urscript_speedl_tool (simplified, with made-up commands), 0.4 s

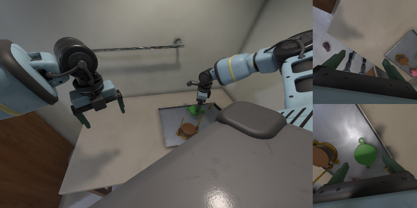R 266 532 518, 0 100 -1, 28 1 96, 100. L -176 317 251, 0 100 0, 84 0 54, 110. Base. Camera 1409, 0 71 70, 100 0 0

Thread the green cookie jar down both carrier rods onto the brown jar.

right: speedl(in_tool([-0.002, 0.004, 0.018, 0.00, 0.00, 0.00]), a=5)
right: rq_move(24)
left: speedl(in_tool([0.000, 0.000, 0.000, 0.00, 0.00, 0.00]), a=5)
left: rq_move(0)
set_base([0.000, 0.000, 0.000])
